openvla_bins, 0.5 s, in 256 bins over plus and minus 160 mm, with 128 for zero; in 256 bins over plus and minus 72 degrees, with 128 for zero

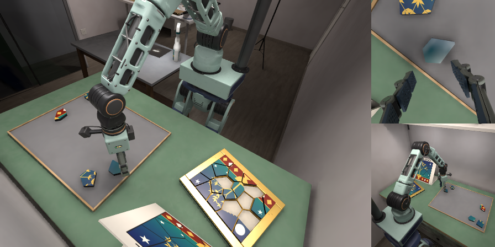R -224 141 625, -11 71 70, -39 -68 62, 69. Base. Camera 628, 11 -70 -71

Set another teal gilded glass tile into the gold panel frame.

102 127 132 128 131 131 127 128 128 128
